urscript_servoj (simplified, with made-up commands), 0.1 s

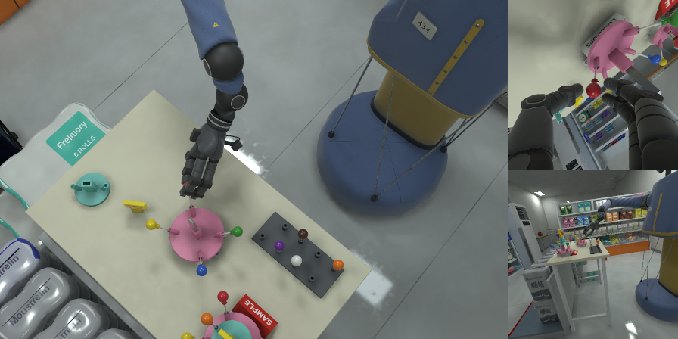R joints 115 56 -123 127 -44 -39 101, 809 -261 965, 76 10 -64, 40 71 58, 33, tips 0 -29 176, 15 27 178, -15 27 178. Torso joints 619. Base. Camera 1018 132 2260, -26 -21 -94, -66 75 1
servoj([2.0017, 0.9709, -2.1471, 2.2209, -0.7601, -0.6840, 1.7550])
rq_move(199)
set_thumb([0.000, -0.029, 0.176])
set_index([0.015, 0.027, 0.178])
set_middle([-0.015, 0.027, 0.178])
set_torso([0.619])
set_base([0.000, 0.000, 0.0000])

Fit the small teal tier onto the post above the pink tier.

servoj([2.0550, 0.9667, -2.1599, 2.2260, -0.8340, -0.6407, 1.8104])
set_index([0.015, 0.028, 0.178])
set_torso([0.617])
set_base([0.000, 0.000, -0.0001])
